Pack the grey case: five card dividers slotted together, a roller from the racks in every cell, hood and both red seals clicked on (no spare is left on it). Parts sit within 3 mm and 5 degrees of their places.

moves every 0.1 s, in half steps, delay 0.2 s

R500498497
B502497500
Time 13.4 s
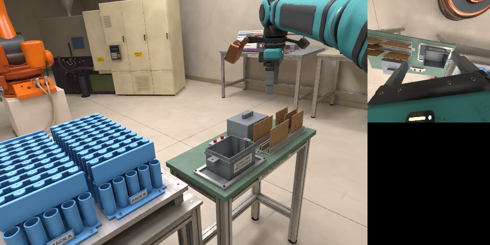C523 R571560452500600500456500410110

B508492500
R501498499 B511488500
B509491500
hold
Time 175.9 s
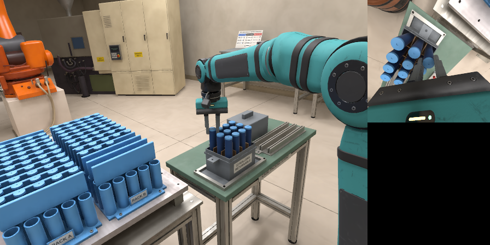C523 R522602461500600500400500507025

hold
R500498497
hold
R500498497499500501510
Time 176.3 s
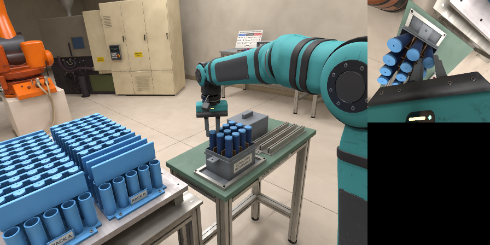C523 R521604461500600500400500507025

hold
hold
hold
R501492499
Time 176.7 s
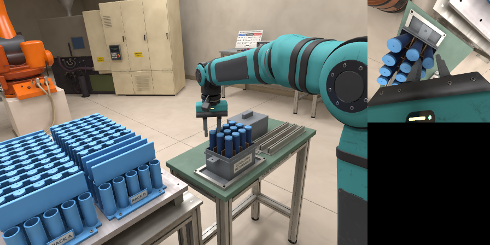C523 R521604461500600499400500507035

R501472499
R503446500
R507420507
R518408522501504501509
R536432549500514500500
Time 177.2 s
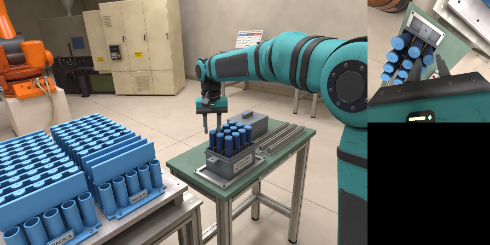C523 R521599462500600499400500507035

R554466577500526500500
R568502598500534500500
R574520609501536499500
R577528609501536499500
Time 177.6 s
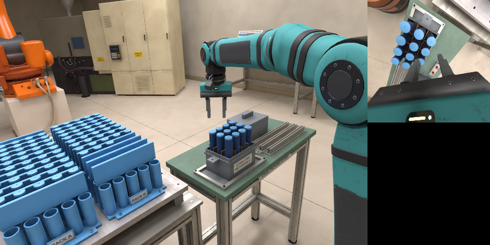C523 R528589471499600500401499517044

R578530610501536499500
R577530611500536500500
R577530611501534499500
R577530611501534499500
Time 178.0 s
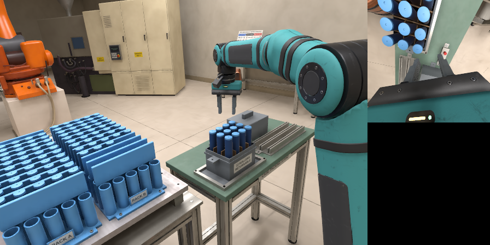C523 R541594491499600500407500538044

R578530610501534499500
R578530610501536499500
R577530611501536499500
R575530610501534499500
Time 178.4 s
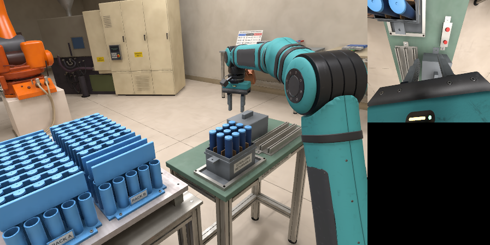C523 R554599510499600500417500556044

R575528607500532500500
R565524592500528500500
R551518571503522500500
R529510540503514500500
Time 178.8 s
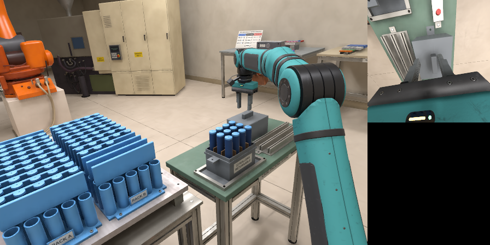C523 R567605530500600499431500572044

hold
R503498503
hold
hold
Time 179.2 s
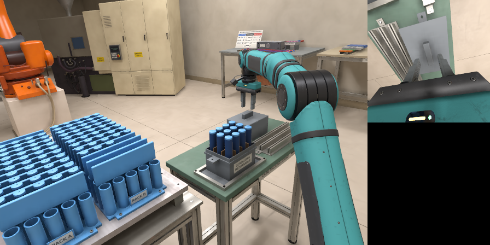C523 R572607537500600500437499578044

R501518496499500499500
R501540496
R500558497
R500558497
R500538497
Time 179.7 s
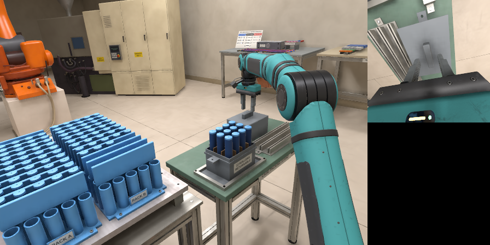C523 R573611537500600500437500578044

hold
hold
R500496497500500500460
R500496497500500500460
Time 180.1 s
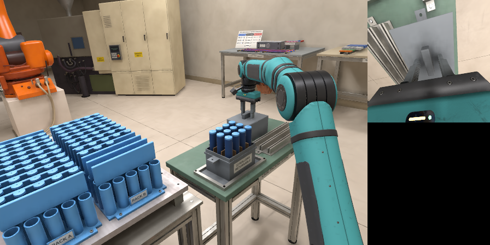C523 R572618537500600500437500578044

R501496499500500500461
hold
R503494497
R501476496
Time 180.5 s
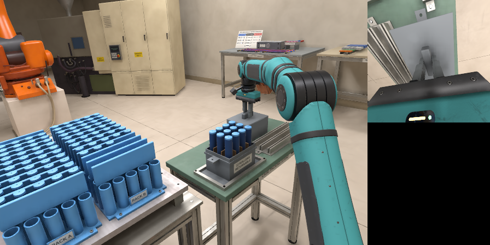C523 R572618538500600500437500578017

R501450496
R500414494
R497388489
R491374478
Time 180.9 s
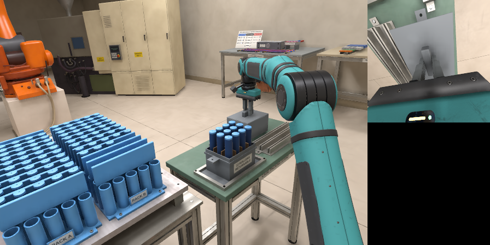C523 R572614537500600499437501578017

R486372465
R478380450
R472390436500498500500
R467400421
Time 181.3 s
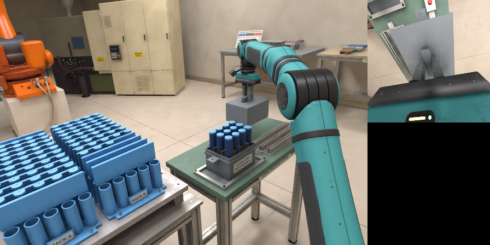C523 R571593534500600500437500578017

R462410411
R458424401500498500500
R453438394
R451456387500498500500
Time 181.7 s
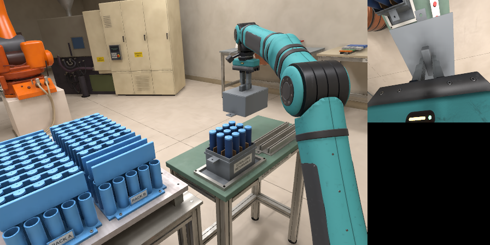C523 R565577520500600500436500577017

R450472383
R447488381
R447494381500498500500
R447498381
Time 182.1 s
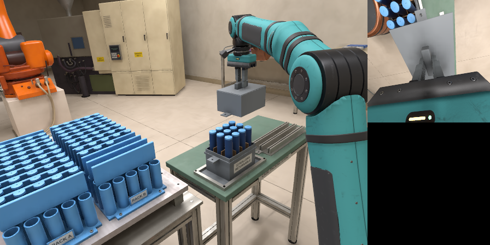C523 R556570501501600500436501577017

R447498381
R448498382
R450498386
R458498401499498501500
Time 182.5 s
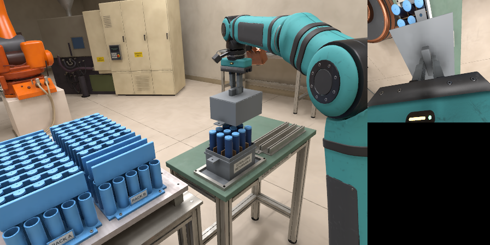C523 R546571481501600500435500576017

R467498424
R481498456
R492496479
hold
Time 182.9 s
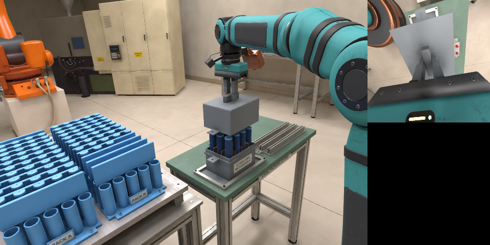C523 R539571465500600500434500576017

hold
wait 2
R500516497503500500500
R500540497
R501572496
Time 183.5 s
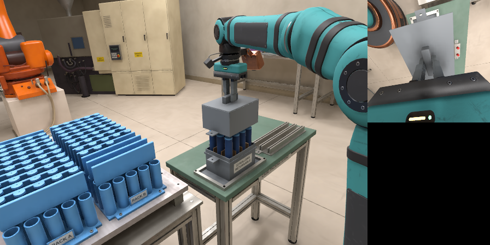C523 R539571463500600499434501576017

R501588496
R501586496
R501570496
R501548496
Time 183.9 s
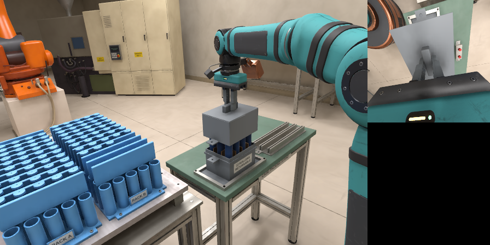C523 R538582463500600500434500575017

R503532497
R501524499
R501522499
R500522497
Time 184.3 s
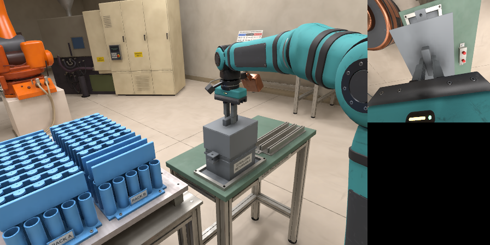C523 R538593463500600500434500576017

R500520497
R500516497
R501520499
hold
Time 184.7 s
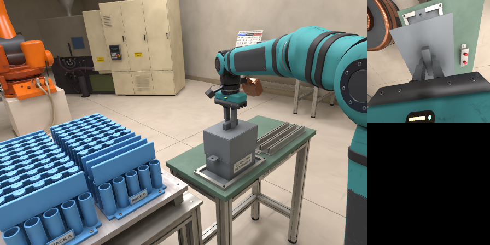C523 R538596463500600500434500575017

hold
R500506497
R500494497
R500490497
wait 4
R503490497
R503492497500500500512
hold
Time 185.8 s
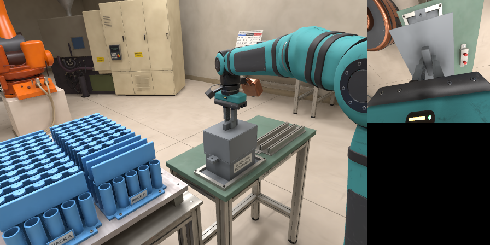C523 R538597463500600500434500576017

hold
hold
R500486497
R500462497
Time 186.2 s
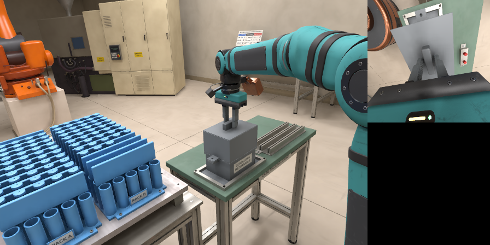C523 R539596463500600500434500576029

R500440503
R502432513
R503450538499500504500
R504482569493500507500
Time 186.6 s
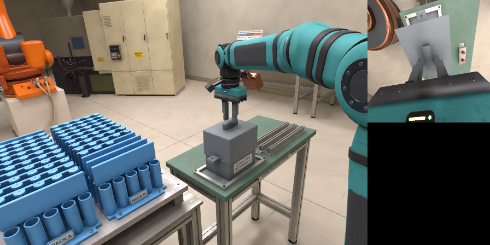C523 R538589464500600500434500576029

R506514600491500510500
R507532620489500512500
R507538626491500513500
R505538624491500513500
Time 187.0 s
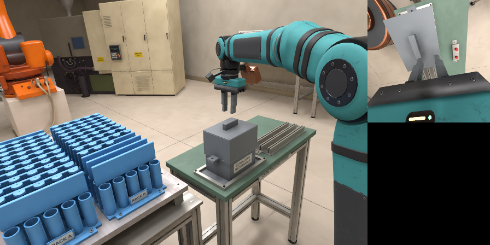C523 R539587477496600497434500575029

R505546622491500513500
R502556616488500513500
R500572606488500513500
R497590592489500515500
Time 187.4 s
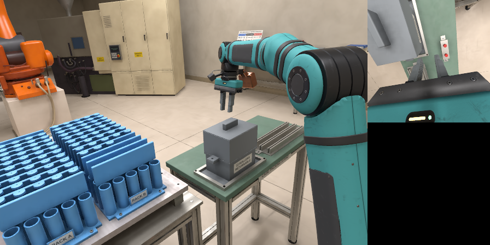C523 R540594499488599490434500575029

R493604575489500515500
R490614558489500515500
R492610541491500510500
R494594521493500510500
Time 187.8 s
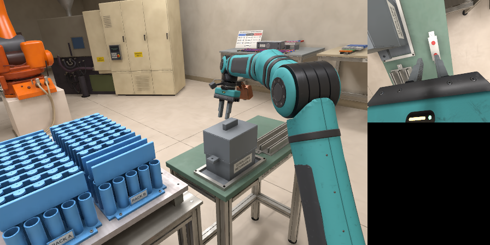C523 R539611515480596483434500575029

R496562507496502507500
R500532500
hold
hold
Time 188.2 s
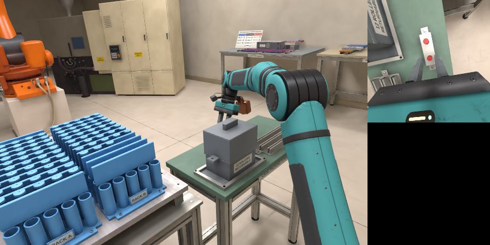C523 R538626519474594478434500576029

hold
R500512497
R501528499
R500542500
R501542499
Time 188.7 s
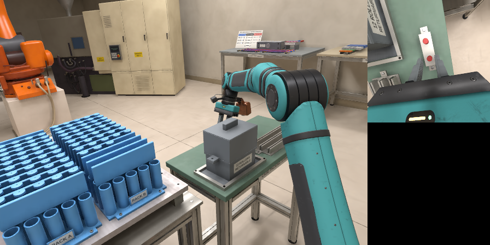C523 R538628519474594478435500576029

R500528497
R500512497
hold
R501498499500500500470
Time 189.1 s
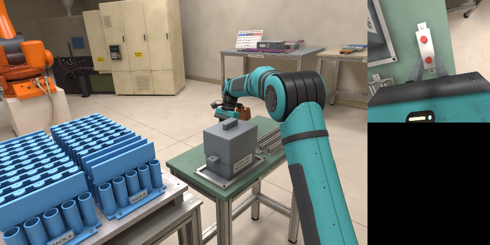C523 R538635519474594478435500576029

hold
hold
hold
R500492497
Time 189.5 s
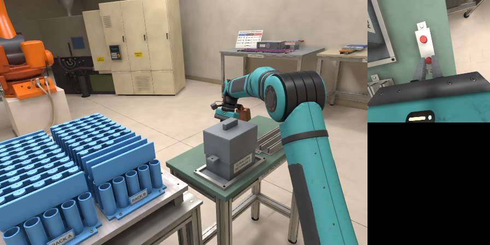C523 R538636519474594478435500576014

R500476497
R501452496
R503422494
R507398487
R514390470
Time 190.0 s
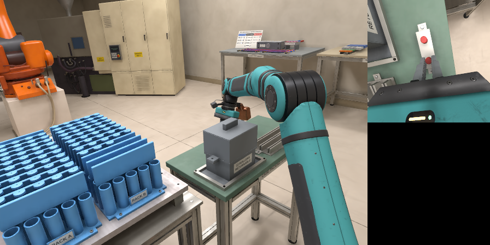C523 R538633519474594478435500576014

R526396448
R539422422
R547448405
R554474394
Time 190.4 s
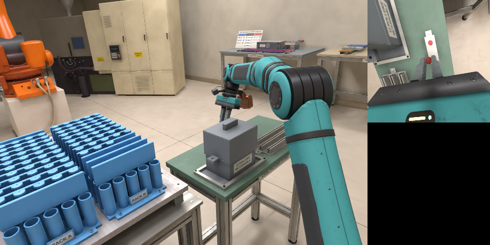C523 R540616515474594478435500576014

R555490390
R556500389
R555504393
R547508410
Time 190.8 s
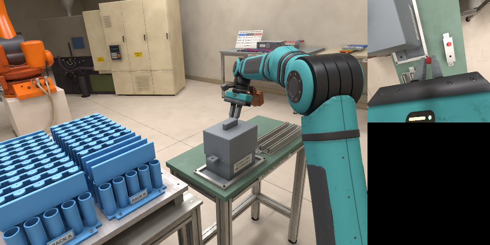C523 R548609498474594478435499576014

R534512433
R520510461
hold
hold
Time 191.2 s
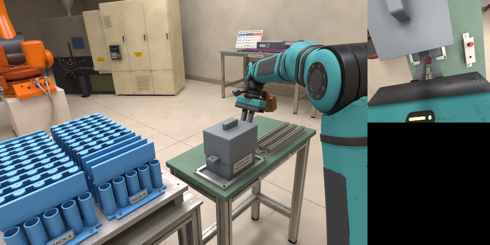C523 R556611482474594478435499576014

R501496499
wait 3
R501504496
R501512496
R503516497
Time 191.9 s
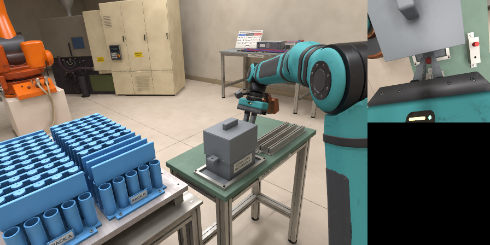C523 R558612480474594478435500576014

R503518497
R503518497
R501520496
R501520499
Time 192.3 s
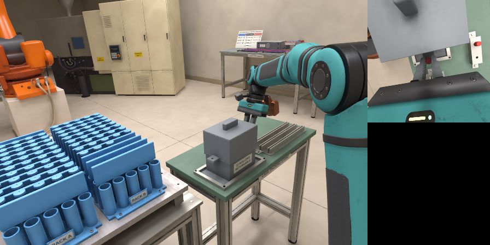C523 R558615480474594478435500576014

R501520499
R501518499
R500518497
hold
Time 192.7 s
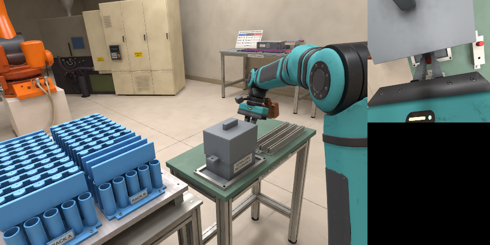C523 R558617480474594478435499576014

R501512499
hold
hold
R501504499
R501498499
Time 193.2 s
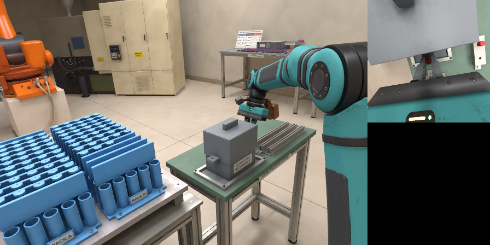C523 R558618480474594478435499576014

R501496499
hold
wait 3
R501494499501500499515
hold
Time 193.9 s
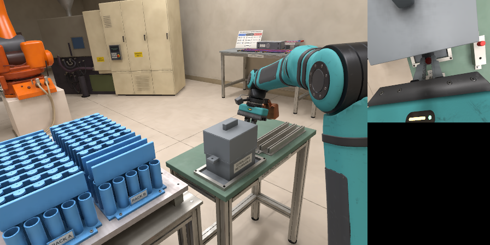C523 R558618480474594478435500576014

hold
hold
R501486499
R504464501
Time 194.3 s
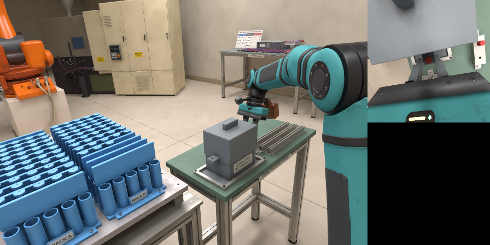C523 R558618480475594478435500576029

R502448510501500499500
R492444523505500494500
R473464541514498485500
R452490562522498476500
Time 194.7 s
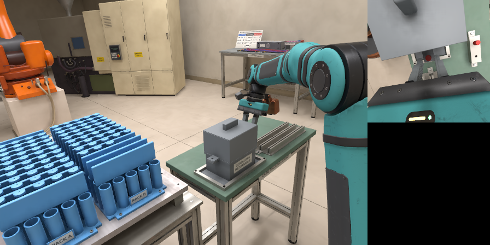C523 R558612481475594479435500576029

R434512575527500471500
R423524581530500468500
R417528581531500466500
R418532577532500465500
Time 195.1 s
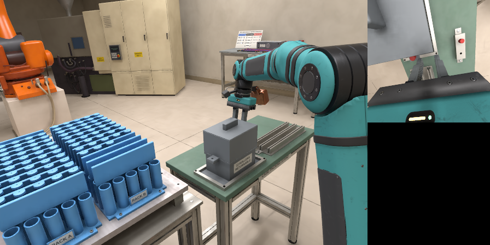C523 R550611492489599490434500575029

R419538570532500465500
R426546560531500466500
R441552546528500469500
R464558530526500472500
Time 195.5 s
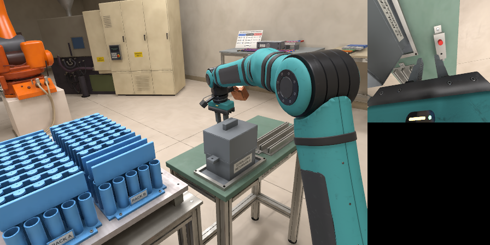C523 R535617506510599509434500575029

R484548515519498479500
R494528503
hold
hold
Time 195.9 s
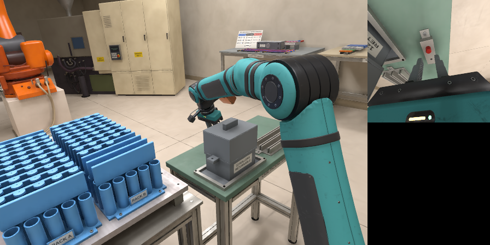C523 R529627511526594522434501575029

hold
R501514499
R499530499
R499544499
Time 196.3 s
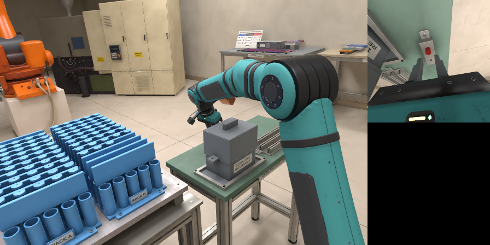C523 R529627511526594523433500575029

R499542499
R501528499
hold
hold
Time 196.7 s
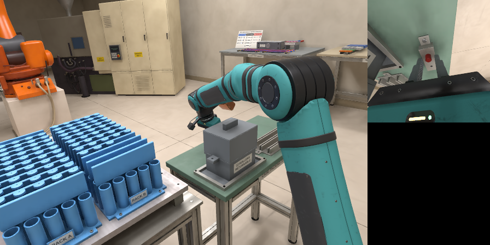C523 R529635512526594523433500575029

R501496496500502500470
hold
hold
hold
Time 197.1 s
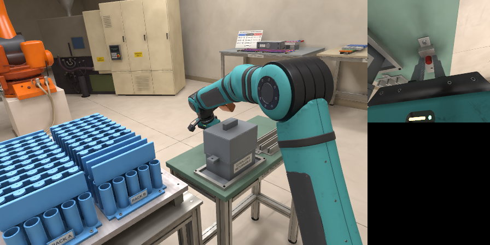C523 R529636511526594523434500575015

R501494499
R501476499
R500452497
R497418494
R492394488
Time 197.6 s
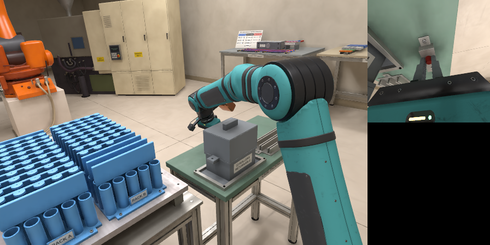C523 R529634511526594522434501575014

R480386468
R467396448
R451422423
R441448408
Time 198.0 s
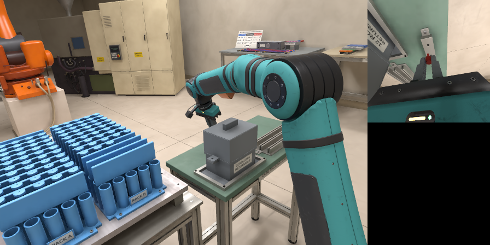C523 R527617508526594523434500575014

R435474397
R432488394
R430494393
R432496391
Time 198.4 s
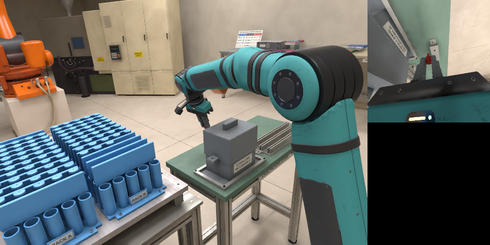C523 R516609493526594523434500575014

R441498386
R458500383
R492500381
R528502384
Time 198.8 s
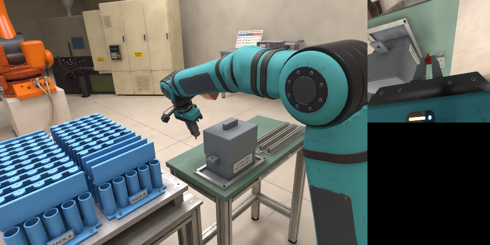C523 R505609474527594523434500575014

R562504394
R578506409
R573510429
R559514448500500500500
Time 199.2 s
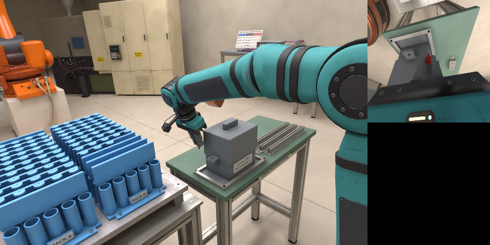C523 R510610455526594523434500575014

R536512470
hold
hold
hold
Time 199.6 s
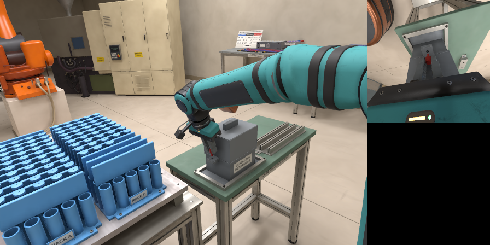C523 R519612447526594523434500575014

R500504497
R500510497
R500516497
R500516497
